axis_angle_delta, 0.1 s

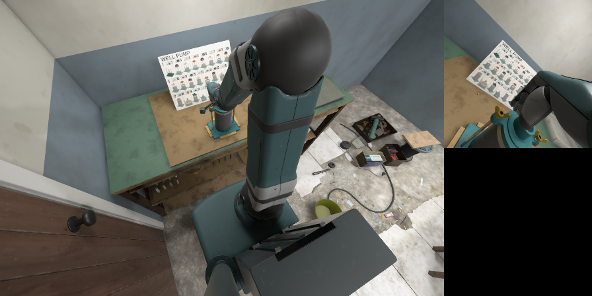R 556 -55 239, 33 -5 -94, 93 -13 34, 0, tips 21 45 80, 17 48 125, 6 44 74. Base. Head -24 60. Camera 1 145 797, 46 -21 -86, -41 -91 0

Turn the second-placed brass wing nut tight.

position: 0.0 0.0 0.0; rotation: -0.32 -0.95 -0.07 0.3; thumb: 0.0 0.0 0.0; index: 0.0 0.0 0.0; middle: 0.0 0.0 0.0
base: 0.0 0.0 0.0
